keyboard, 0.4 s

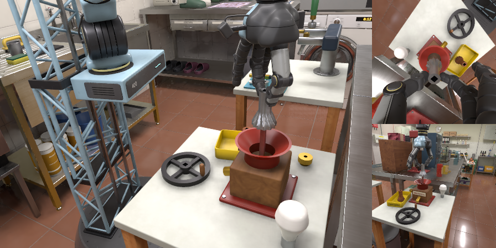R 149 246 542, 0 100 0, -20 0 98, 21, tips 0 -23 175, 30 95 176, 0 22 177, -30 96 176. Camera 1357, -4 50 87, 100 8 0

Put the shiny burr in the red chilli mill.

> f35 x15
